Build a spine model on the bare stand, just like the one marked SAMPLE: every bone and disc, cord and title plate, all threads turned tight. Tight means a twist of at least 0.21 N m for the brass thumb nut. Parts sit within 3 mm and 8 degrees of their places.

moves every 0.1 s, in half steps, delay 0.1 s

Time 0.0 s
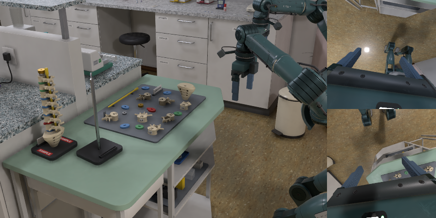C526 R602637655501600500442500418110e672595681 L571643569501600500557499582110e601608503

hold
R500496500 L500496500
R500488500e500488500 L500488500e500488500
R500476500e500474500 L500476500e500474500
R500464500e500462500 L500464500e500464500
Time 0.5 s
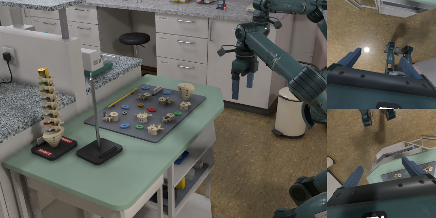C526 R602635655501600500442500418110e672594681 L571641569501600500557499582110e602607503

R500456500e500458500 L500456500e500458500
R500446500e498456498 L500446500e502452502
R500450500e498456498 L500450500e502454502
R500454500e500458498 L500456500e500456502
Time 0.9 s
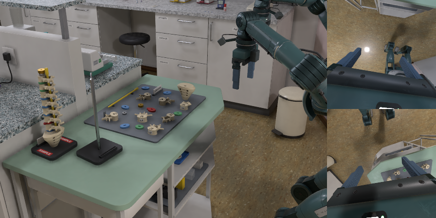C526 R602624655500600500442500418110e672585681 L571631569501600500557499582110e602598503

R500460500e500458500 L500460500e500460500
R500460500e500460500 L500460500e500460500
R500462500e500460502 L500462500e500460500
R500460500e500458502 L500460500e500458500
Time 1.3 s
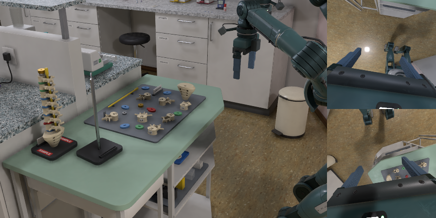C526 R602616655501600500442500418110e671577681 L571622569501600500557499582110e602589503

R500458500e500456500 L500456500e500458500
R500456500e500456500 L500456500e500456500
R500458500e500458500 L500460500e500458500
R500458500e500458500 L500458500e500458500
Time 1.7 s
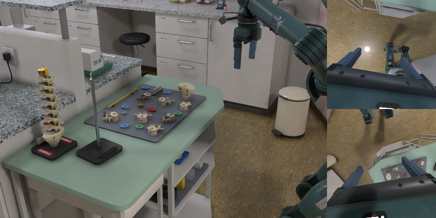C526 R602606655501600500442500418110e671567681 L571613569501600500557499582110e602580503

R500460500e500458500 L500460500e500460500
R500458500e500458500 L500458500e500458500
R500458500e500458500 L500458500e500458500
R500464500e500460502 L500464500e498462498
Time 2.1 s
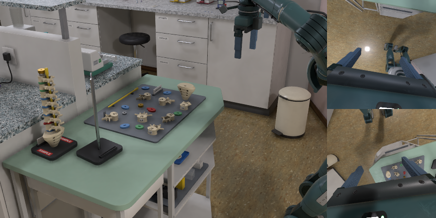C526 R602597655501600500442500418110e672558681 L571604569501600500557499582110e602571503

R500476500e502464504 L500476500e496468496
R500488500e502480504 L500488500
hold
R500500500
